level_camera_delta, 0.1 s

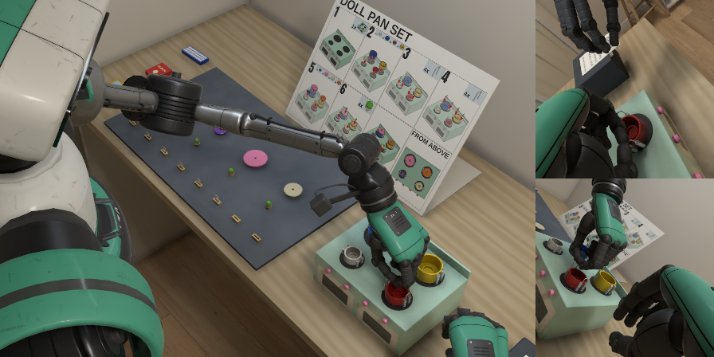R 272 892 536, 4 86 50, 7 -50 86, 12, tips 15 33 124, 21 60 125, 4 61 125, -12 61 122, -28 63 109. L 204 925 679, 2 100 -2, -65 2 76, 0, tips 18 -39 105, 20 -51 105, 6 -44 68, -10 -41 61, -21 -40 55. Base. Camera 1029, 0 71 70, 100 0 0

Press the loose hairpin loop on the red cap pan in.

R501500501500500500500t500500500i500500500m500500500r500500500l500501500 L498510502501500501500t500498500i500500502m500500500r500500500l500500500
